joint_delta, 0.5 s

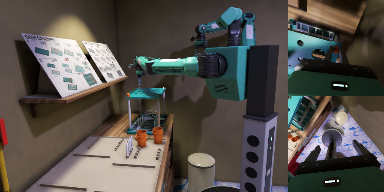R joints 162 37 -131 121 -38 79 -123, 399 -180 525, 0 0 -100, 0 -100 0, 110. L joints 89 5 -75 36 73 -96 72, 814 109 312, 5 5 -100, 68 -74 -1, 23. Torso joints 701. Base. Camera -530 1232 546, 74 -64 -19, -66 -75 -4

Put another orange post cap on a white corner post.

L483503502507493515504510 B500500500
